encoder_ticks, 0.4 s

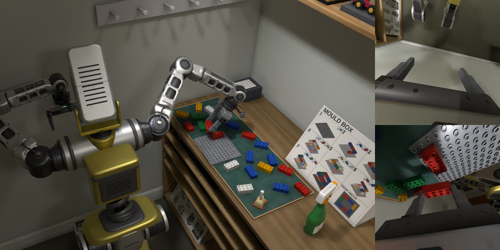R joints 123 39 96 91 56 98 -10, 155 -544 87, 21 53 -82, -93 36 0, 63. L joints 107 31 -83 116 -69 97 -92, 333 73 175, 0 0 -100, 0 100 0, 110. Torso joints 242. Base. Camera -1031 236 1216, 68 -38 -63, -46 -89 3
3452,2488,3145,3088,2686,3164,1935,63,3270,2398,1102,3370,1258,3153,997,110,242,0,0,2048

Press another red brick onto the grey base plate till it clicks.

3458,2476,3146,3209,2574,3054,1699,53,3272,2398,1103,3368,1260,3155,997,110,240,0,0,2048
